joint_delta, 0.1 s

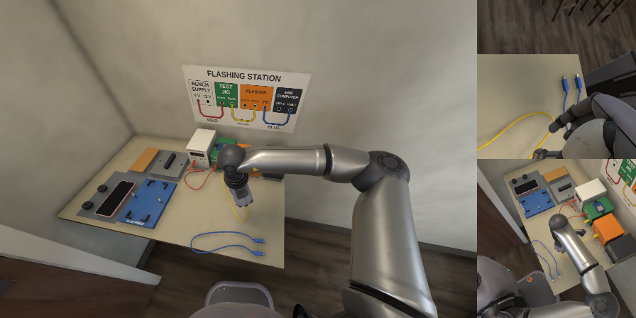R joints 101 26 83 113 101 92 60, 400 8 145, 50 16 -85, -75 -42 -52, 14, tips 12 21 104, 13 58 105, 5 36 63, -8 34 55. Torso joints 802. Base. Camera 129 3 623, 67 4 -75, 5 -100 0

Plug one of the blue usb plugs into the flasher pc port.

R504426467501604577674499t500500500i500500500m500500500r500500499 B500500500
